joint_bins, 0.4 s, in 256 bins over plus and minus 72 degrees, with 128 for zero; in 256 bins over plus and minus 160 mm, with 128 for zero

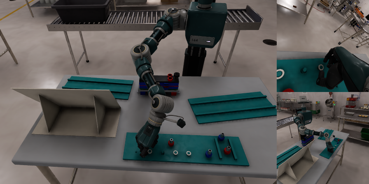R joints 75 20 -82 55 44 -66 66, 751 -129 23, -1 0 -100, 92 -39 -1, 16, tips 17 25 106, 17 69 108, 6 43 75, -10 40 66, -22 39 60. Torso joints 701. Base. Camera 1182 -19 751, -71 -24 -66, -29 96 -4

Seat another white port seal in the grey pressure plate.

127 127 128 127 127 129 128 42 128 128 128 128 128 128 128 128 128 128 128 128 128 128 128 128 128 128 128
